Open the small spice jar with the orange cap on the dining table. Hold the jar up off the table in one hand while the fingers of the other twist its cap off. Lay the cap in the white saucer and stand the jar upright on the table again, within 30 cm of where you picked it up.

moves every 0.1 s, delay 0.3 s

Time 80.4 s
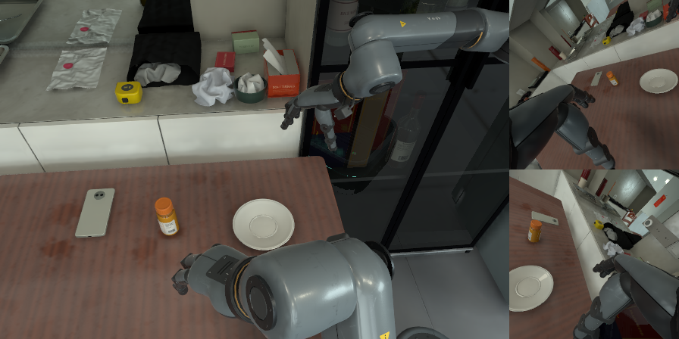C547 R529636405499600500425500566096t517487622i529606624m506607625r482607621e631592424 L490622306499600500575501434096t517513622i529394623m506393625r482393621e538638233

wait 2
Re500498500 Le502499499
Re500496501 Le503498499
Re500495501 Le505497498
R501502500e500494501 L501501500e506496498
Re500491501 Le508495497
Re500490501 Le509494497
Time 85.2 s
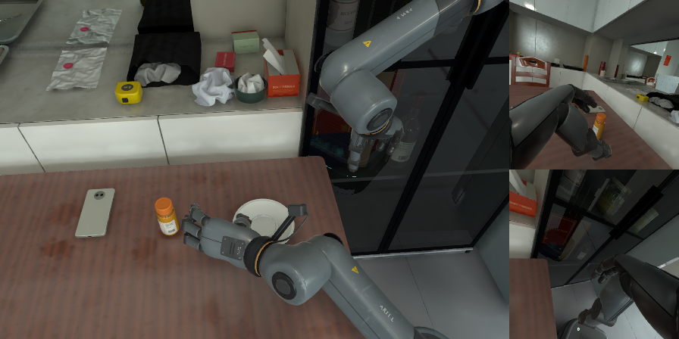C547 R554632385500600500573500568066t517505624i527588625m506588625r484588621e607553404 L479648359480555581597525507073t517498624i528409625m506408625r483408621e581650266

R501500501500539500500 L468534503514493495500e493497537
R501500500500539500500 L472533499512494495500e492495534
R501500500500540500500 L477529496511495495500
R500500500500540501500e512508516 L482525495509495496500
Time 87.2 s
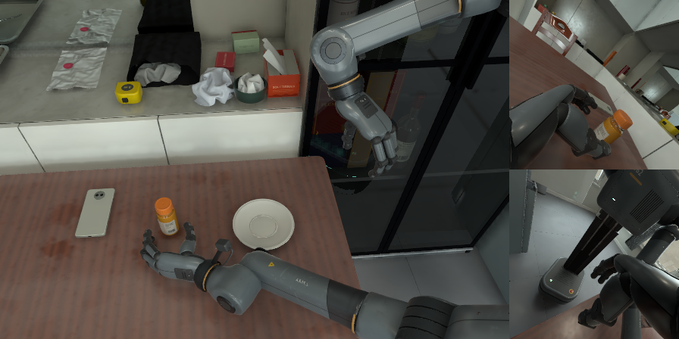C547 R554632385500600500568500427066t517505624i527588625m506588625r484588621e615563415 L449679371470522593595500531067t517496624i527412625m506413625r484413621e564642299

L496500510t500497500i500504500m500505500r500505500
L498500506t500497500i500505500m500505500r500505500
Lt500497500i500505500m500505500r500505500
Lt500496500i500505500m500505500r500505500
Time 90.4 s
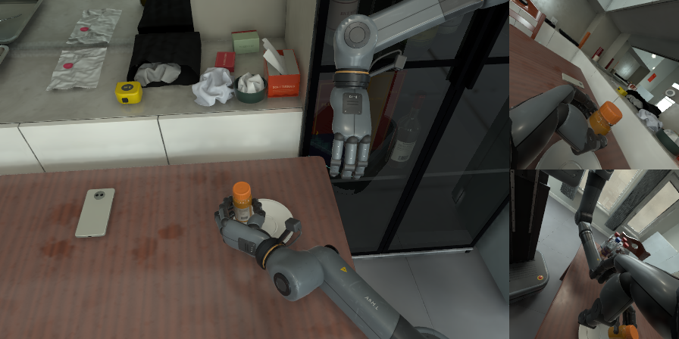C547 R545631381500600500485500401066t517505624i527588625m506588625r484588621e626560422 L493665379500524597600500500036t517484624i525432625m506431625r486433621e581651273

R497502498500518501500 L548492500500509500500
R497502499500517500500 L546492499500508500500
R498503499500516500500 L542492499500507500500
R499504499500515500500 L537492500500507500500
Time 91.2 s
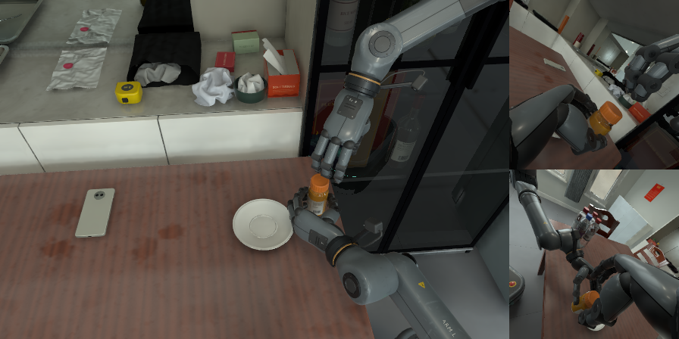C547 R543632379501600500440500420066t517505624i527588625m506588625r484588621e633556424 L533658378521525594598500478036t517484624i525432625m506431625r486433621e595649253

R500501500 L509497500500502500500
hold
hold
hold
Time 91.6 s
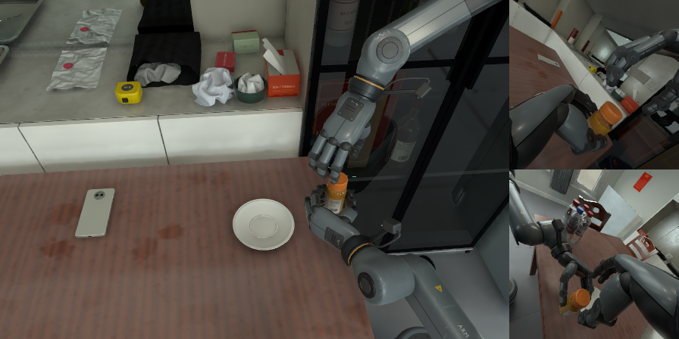C547 R542633380500600500431499428066t517505624i527588625m506588625r484588621e634554424 L541656378526524593596500473036t517484624i525432625m506431625r486433621e597648250

hold
hold
R501509498t500502500i500498500m500497500r500497500
R501518496t500505500i500496500m500495500r500495500
R500520497m500495500
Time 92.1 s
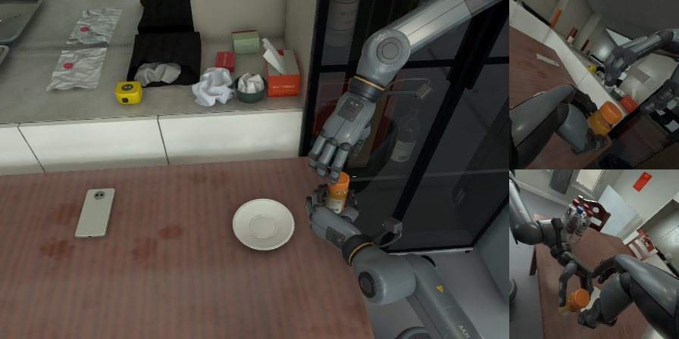C547 R542634380500600500431499428066t517505624i527588625m506588625r484588621e634554424 L541657378527525593596500472036t517484624i525432625m506431625r486433621e596648249

R500518498t500504500i500496500m500495500r500495500
R500514499t500504500i500496500m500495500r500495500
R500510500t500504500i500495500m500495500r500495500
Rt500504500i500495500m500495500r500495500
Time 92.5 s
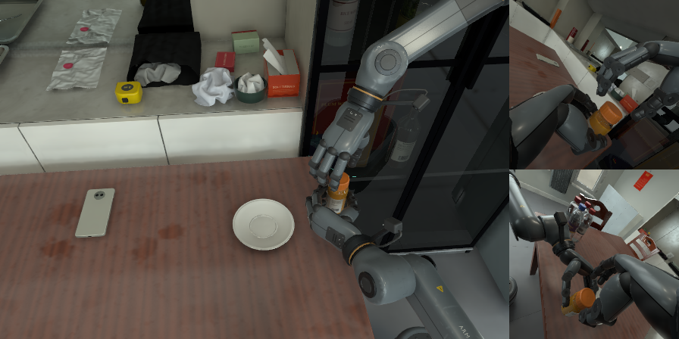C547 R542639378500600500431499428059t517509624i527585625m506584625r484584621e632556424 L541657378527525593596500472036t517484624i525432625m506431625r486433621e596648249

Rt500504500i500495500m500495500r500495500
Rt500504500i500495500m500495500r500495500
Rt500504500i499495500m500495500r500495500
Rt500504500i499494500m500495500r500495500
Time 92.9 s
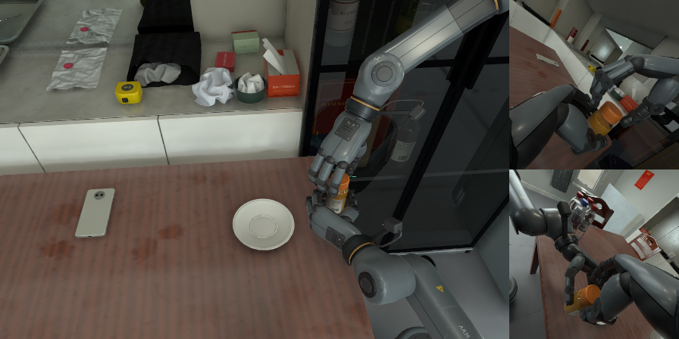C547 R542644378500600500431500428051t517512624i527580625m506579625r485579621e631559424 L541656378527525593596500472036t517484624i525432625m506431625r486433621e596648249

Rt500504500i499494500m500495500r500495500
Rt500501500i499494500m500495500r500495500
R500500499t500499500i499494500m500495500r500495500 Li499518494r500506498
Ri499494500m500499500r500495500
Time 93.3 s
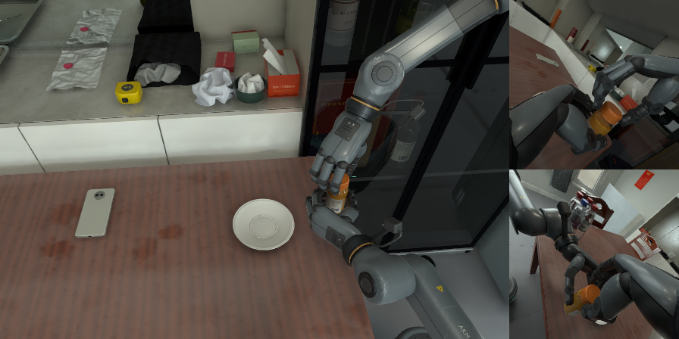C547 R542644378500600500431499428039t517517624i526573625m506572625r485573621e631559424 L541656378527525593596500472036t517484624i525432625m506431625r486433621e596648249

Ri499494500r500495500
Rt500509499i500496499m500498499r501494500
Rt501522496i499491497m500494498
Rt502524495i499490496m500493498
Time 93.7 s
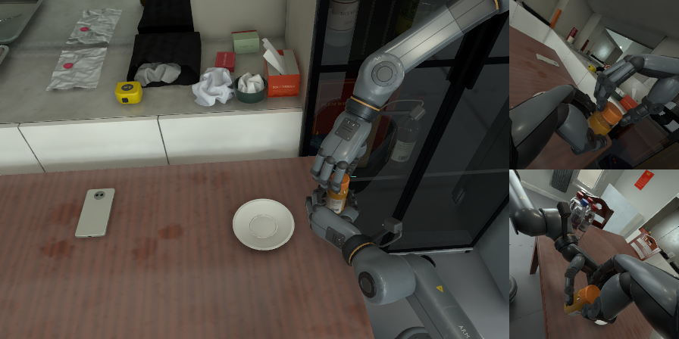C547 R542644378500600500431499428035t517516624i525567625m506568625r486567621e631559424 L541656378527525593596500472036t517484624i525432624m506431624r486433621e596648249

R500500500500499500500t502519496i499491497m500495498
R500500500500492500500t502521495i499488496m500493498
R500500500500484500500t502524494i499486495m500492497
R500500500500475500500
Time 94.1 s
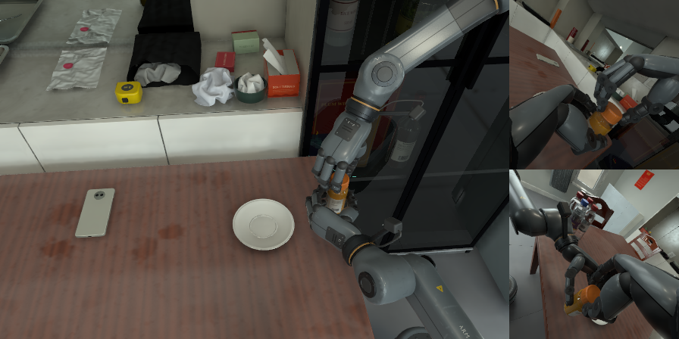C547 R542644378500600500431499428031t516519624i525566625m506567625r486561621e631559424 L541656378527525593596500472036t517484624i525432624m506431624r486434621e596648249

R500500500500469500500t500526493i499483495m500491497
R500500500500464500500t499530491i498481494
R500499500500461500500t498532490i498480493m500490497e472510484
R499499499500459500500
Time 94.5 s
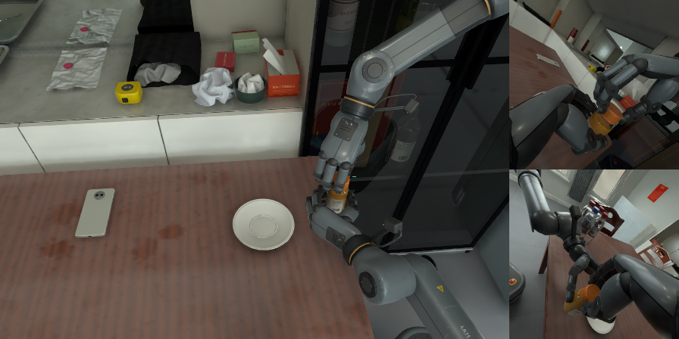C547 R542644378500600500448500415031t520520623i525567625m506567624r486561621e629564424 L541656378526525593596500473036t517484624i525433624m506432624r486435620e597648249

R499499499500459500500t494531490
R500500499500459499500
R499499500500459499500
R498499500500459500500m500487495
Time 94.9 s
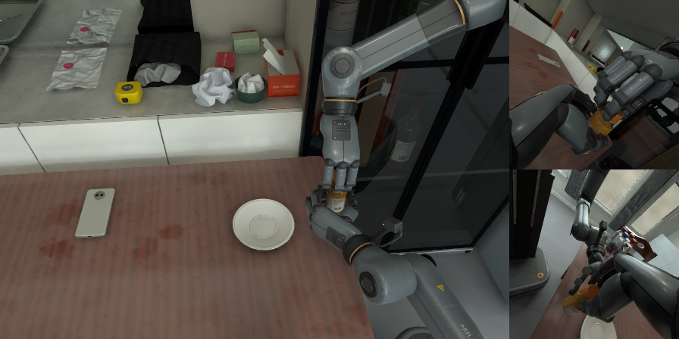C547 R542644379500600500500500400029t524521623i525566625m506566625r486561621e619569419 L540656378526525593596500474035t518484624i525432624m506433624r486436620e598648250

R499499499500460500500
R499499499501460500500
R499499499501460501500t504530491i499482494m500485494
R498499499501460501500
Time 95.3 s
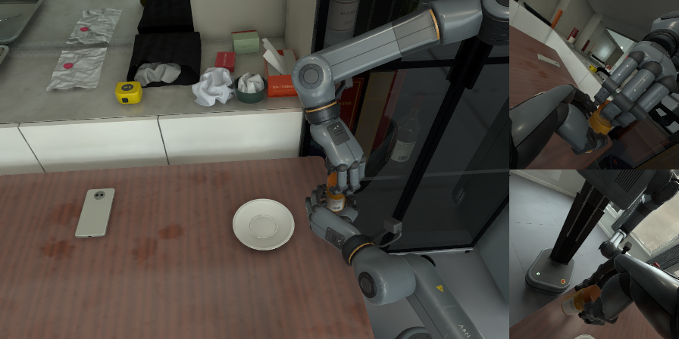C547 R543644379500600499556499417029t515522623i525566624m506569626r486561621e606572408 L540657378526525593596499473035t518483624i526431624m506431625r486437620e597648249

R498499500501460500500
R498499500500460500500
R498499500500460501500 Lr500502500
R499499499500461501500
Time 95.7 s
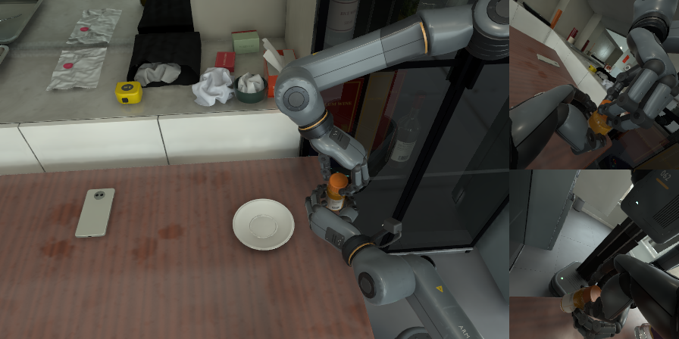C547 R543644379500600499593500463029t515522623i525565624m506569625r486561621e598572397 L540656378526524593596500473035t516482624i526431624m506431625r486437620e596648249

R499498499500460501500
R498498499500460502500e501474494
R498498499500460502500
R499498499500460501500
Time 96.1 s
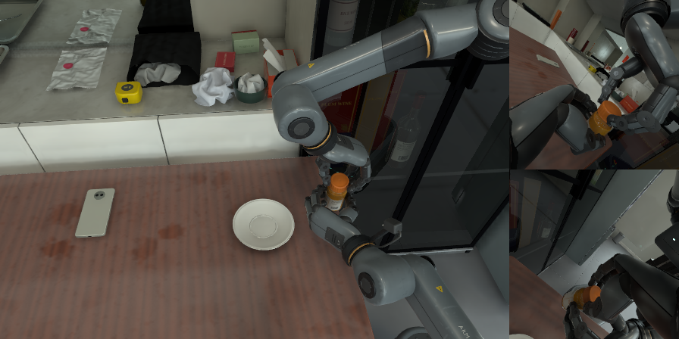C547 R542644379501600499598499520029t516521623i525565624m506569625r486561621e595568390 L540656378526525593596500473035t514482623i526431624m506430625r486435620e596647249

R499498499499460501500
R499498498498460501500t503532489i499483494m500487495 Lt507465490i499518495m500513495r500502500
R499498498498460501500
R499498497498460501500
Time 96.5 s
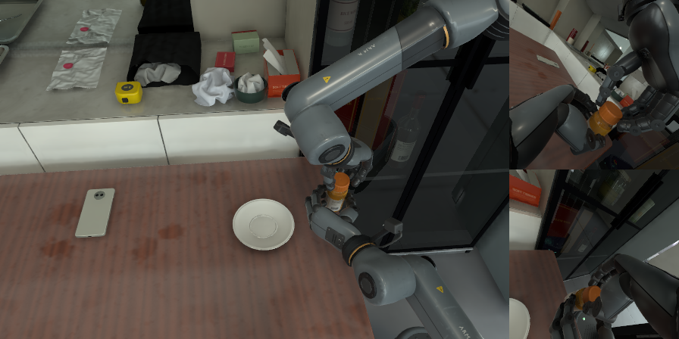C547 R542644379502600501570498571029t516521623i525565624m506568624r486561621e596558388 L540656378526525593596501473035t514483623i525432624m506430625r486435620e596648249

R500498497498460501500
R501499498498460501500
R501499498498460501500
R501499498499460500500e519481515
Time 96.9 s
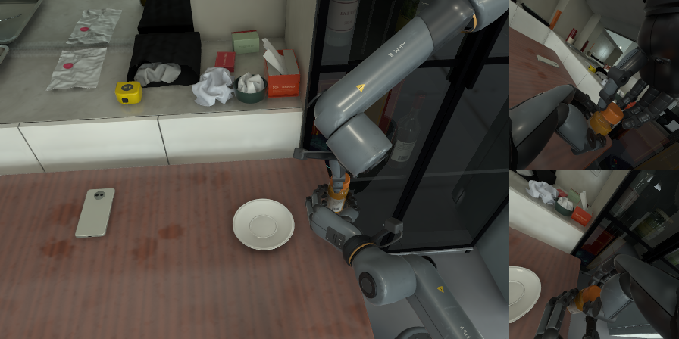C547 R542644379501600501519499598029t516521623i525565624m506568624r486561621e600549391 L541656378526525593596501472035t516483624i525432625m506431624r486435620e596648249

R501499498499460500500
R501499498498460500500
R502499499498460500500
R502499500499460500500t504531490
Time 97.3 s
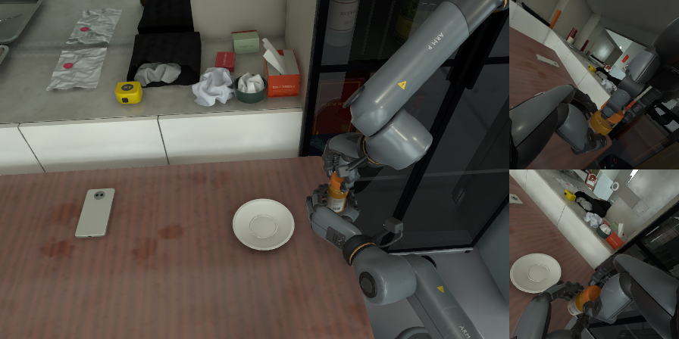C547 R542644379500600501461499592029t516521623i525565624m506569624r486561621e607541397 L541656378527525593596500472035t517483624i525432625m506431624r486435620e596648249

R502499500499461500500e523495519
R501499499499465500500
R501498500499471500500
R501494500499483500500
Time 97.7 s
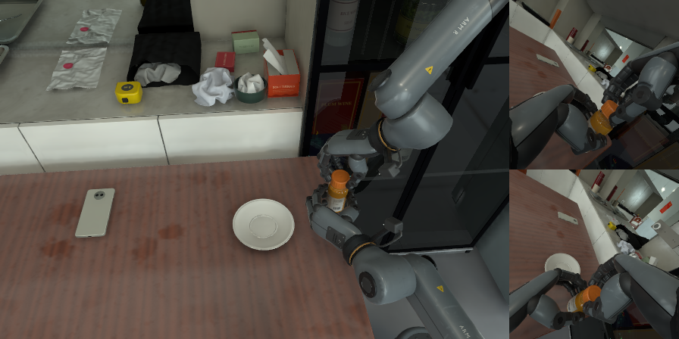C547 R542643378500600501416500555029t516521623i525565624m506569624r486561621e616538405 L541656378527525593596500472035t517483624i525431625m506431624r486435620e596648249

R501490500499494500500
R500492500
Rt503524494i499486496m500488496
Rt503521495i499488497m500489497
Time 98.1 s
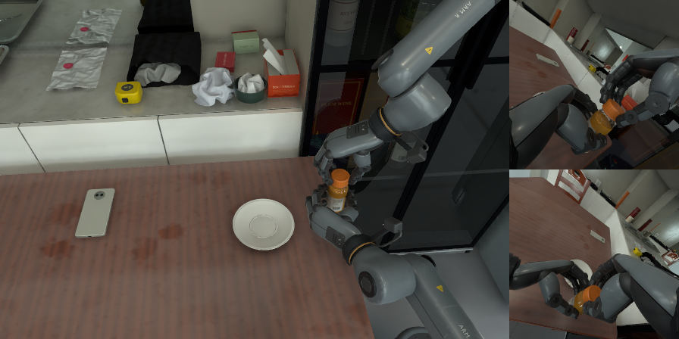C547 R542643378500600501402500518029t516521623i525565624m506569624r486561621e623537410 L541657378527525593596500472035t517483624i525431625m506431624r486435621e596648249

hold
R501500500i499488496
hold
hold
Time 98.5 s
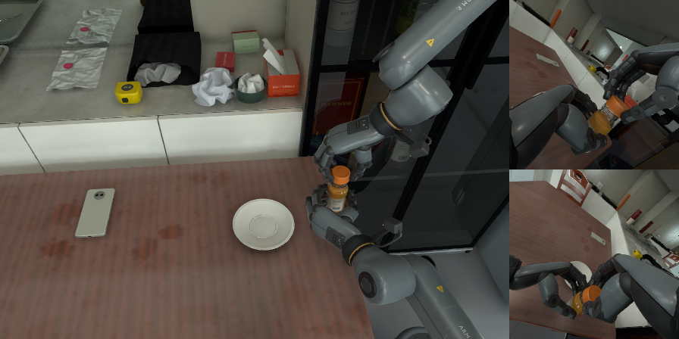C547 R542640378500600500401500516030t516521623i525565625m506569624r486561621e624536410 L541656378527525593596500472035t517483624i525431625m506431624r486435621e596647249

R500496500 L500502500
R498492500 L498505500500499500500
R491490501 L487506499500496500500
R482490501500499500500 L475507498500492500500
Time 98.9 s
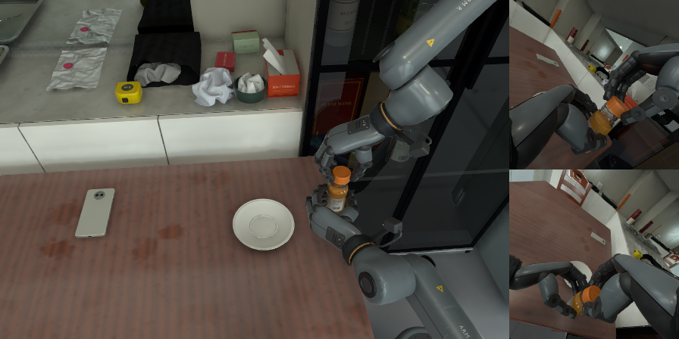C547 R542640378500600500401500516030t517520623i525565624m506568625r486561621e624536410 L541656378527525593596500472035t517483624i525431625m506431624r486435621e596647249

R476494501 L462508499500490500500
R474498502 L453509499500490500500
R475501503 L450509499500491500500
R476503502 L450509498499491500500
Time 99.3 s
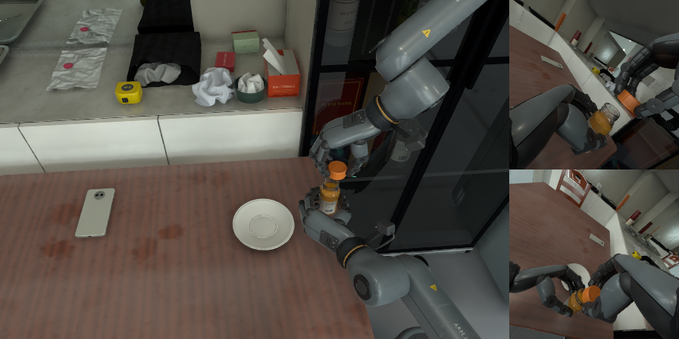C547 R538636378500600500401500515030t517520623i525565624m506568625r486561621e624536410 L535659378521525595598500478035t517483624i525431625m506431624r486435621e598648253

R478505501500499501500 L450508498499492500500
R479508501 L450508498500492500500
R479510502 L450508498500492500500
R480512502 L450508498499493500500
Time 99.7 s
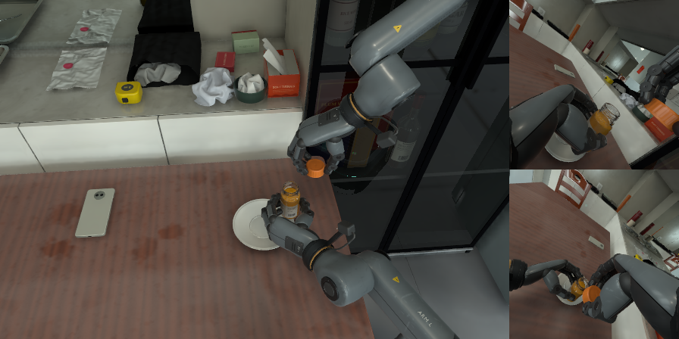C547 R527637380500600500401500515030t517520623i525565624m506568625r486561621e618541409 L514663378508525597600500492035t517483624i525431625m506431624r486435621e594651263

R480515502 L450508498499493500500
R481517501500499500500i499489497m500490496 L449509498499492500500
R482521501t502524494i499488497m500489496e485521492 L450509498500492500500
R482525502t503527492i499486495m500488495 L450509498500492501500
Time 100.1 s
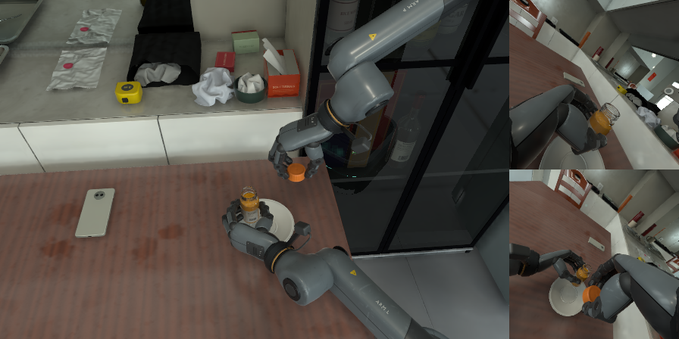C547 R518641381500600500401500514030t517520623i525565624m506568625r486561621e612548408 L491667378498525597600500502035t517483624i525431625m506431624r486435621e584651272

R483531501t502524494i499488496m500489496 L450509498499491501500
R485536501t503527492i499486495m500488495 L451510498499490500500
R488539501500499501500t503531491i499485495 L458509498499490500500
R491540500t503532490i499484495m500487495 L467508499499491500500
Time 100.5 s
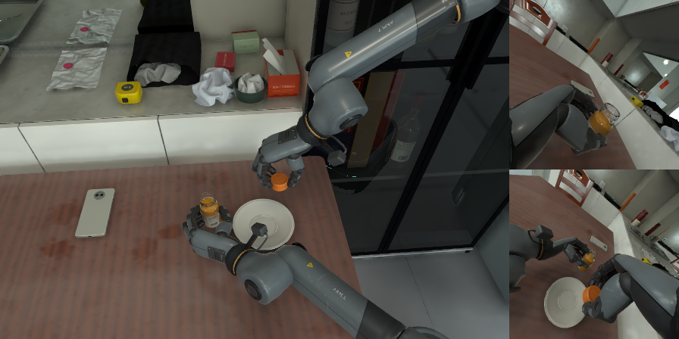C547 R510650382501600500401501513030t517520623i525565625m506568625r486561621e606558405 L469670377487525596599500513035t517483624i525431625m506431624r486435621e572648284

R494536500i499484494 L478507499499492500500i499519494m500511496r499503499
R497531500t504532490 L487505500499494500500
R499525500 L494504500
R500520499t504529491i499486495m500487495 L497502500500499500500
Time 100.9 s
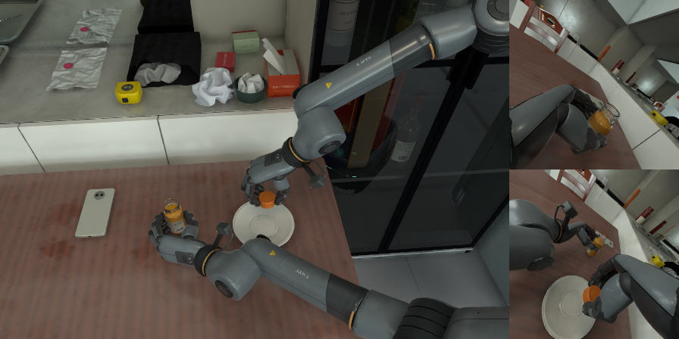C547 R504667382501600500401501513029t516521623i525565624m506568624r486561621e601574401 L450675377475525593597500526035t517483624i525431625m506431624r486435621e562641300

R500511500t503522495i499490497m500489496
hold
hold
hold
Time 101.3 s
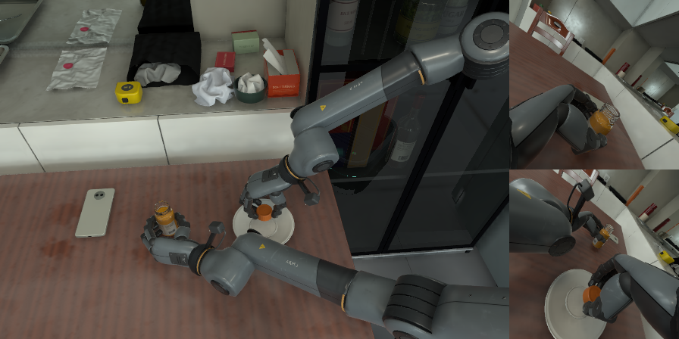C547 R503678382500600500401500513029t516521623i525564624m506568624r486561621e600584398 L446677377470526592595500531035t517483624i525431625m506431624r486435621e560637306

R500499500
hold
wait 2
R500507499
R499515499
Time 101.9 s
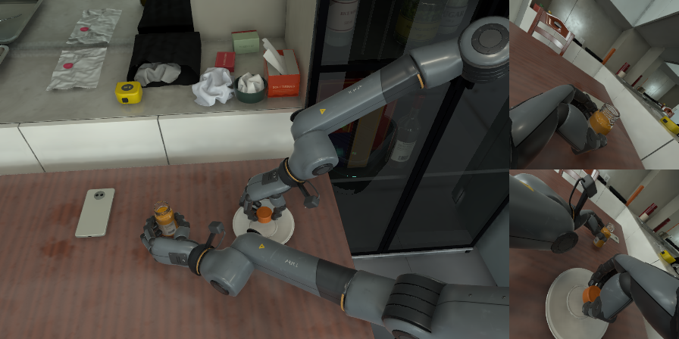C547 R503679382500600500401500513030t517520624i525565624m506568624r486561621e600584398 L446677377470526592595500531035t517483624i525431625m506431624r486435621e560636306

R499517499
R499515500
R500512500
R501508499 L500499500
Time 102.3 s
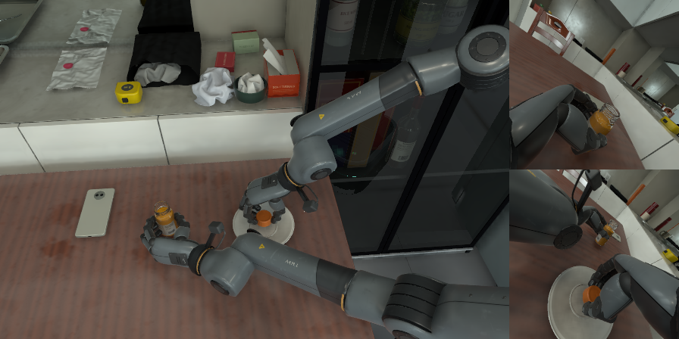C547 R503683382500600500401500513030t517520624i525565624m506568624r486561621e600587397 L446677377470526592595500531035t517483624i525431625m506431624r486435621e560637306

R500504500
hold
Rt503525494i499489497
Rt503523494m500490496
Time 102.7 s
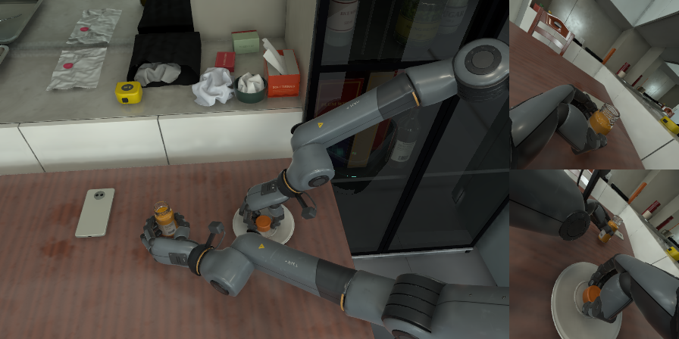C547 R503688382500600500401500513030t517520624i525565624m506568624r486561621e600592394 L446677377470526592595500531035t517483624i525431625m506431624r486435621e560636306

R501501500t502519496i499491498m500492497
Rt501506499i500497499m500497499 L500500500
R501502500t500499500i500501500m500501500r500501500
Rt500499500i500501500m500501500r500502500
R500500500t500499500i500502500m500502500r500503500 L500500500
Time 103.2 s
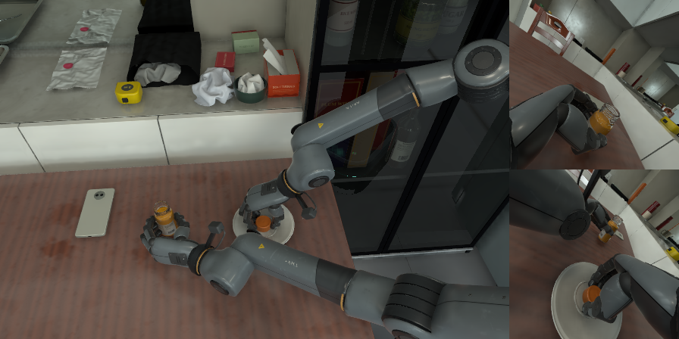C547 R503688382500600500401500513030t517520624i525565625m506568624r486561621e600593394 L446677377470526592595500531035t517483624i525431625m506431624r486435621e559636306

R500498500t500498500i500503500m500502500r500503500 L500502500
R500495500t500496500i501508500m500506500r499507500 L500505500
R501486500t500491500i501515500m500511500r498517500 L500506500
R502477499t500488500i502518500m500515500r498522500 L500504500
